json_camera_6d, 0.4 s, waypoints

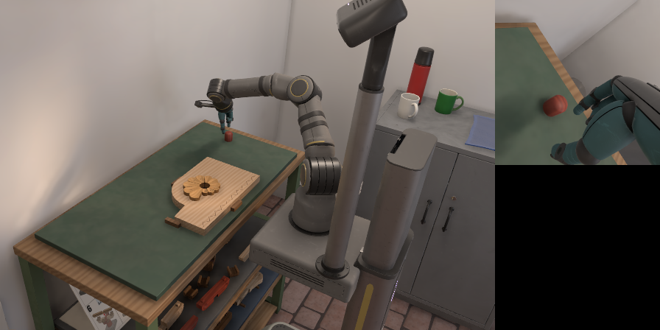R -79 -138 1802, 0 86 51, 31 -48 82, 28, tips 13 11 104, 13 68 105, 5 37 62. Base. Camera 948, 7 -84 -53
{"arm": {"position": [-0.079, -0.138, 1.802], "rotation": [-0.951, -0.157, 0.265, 0.308, -0.481, 0.821], "gripper": 0.028, "thumb": [0.013, 0.011, 0.104], "index": [0.013, 0.068, 0.105], "middle": [0.005, 0.037, 0.062]}, "base": [0.000, 0.000, 0.000]}

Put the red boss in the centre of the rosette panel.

{"arm": {"position": [-0.068, -0.163, 1.854], "rotation": [-0.941, -0.226, 0.250, 0.331, -0.485, 0.809], "gripper": 0.028, "thumb": [0.013, 0.011, 0.104], "index": [0.013, 0.068, 0.105], "middle": [0.005, 0.037, 0.062]}, "base": [0.000, 0.000, 0.000]}
